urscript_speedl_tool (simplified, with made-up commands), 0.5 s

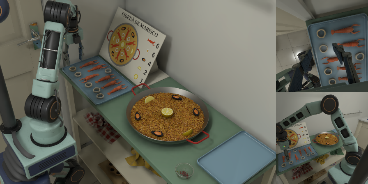R -335 1017 1591, -5 100 7, 77 0 64, 68. Base. Camera 1898, 0 61 79, 100 0 0

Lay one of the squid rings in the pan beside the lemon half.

speedl(in_tool([0.000, 0.000, 0.000, 0.00, 0.00, 0.00]), a=5)
rq_move(129)
set_base([0.000, 0.066, 0.000])
